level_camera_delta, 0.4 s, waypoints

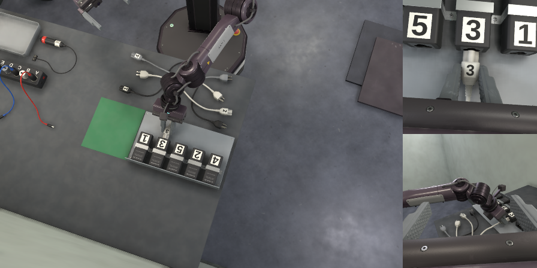R -312 1008 675, 73 7 -68, -68 6 -73, 110. L -167 1302 377, -16 86 -48, -95 0 32, 23. Camera 2158, -3 96 27, 100 3 0

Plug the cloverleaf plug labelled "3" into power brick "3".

R500500501500500500500 L494499483500500500477
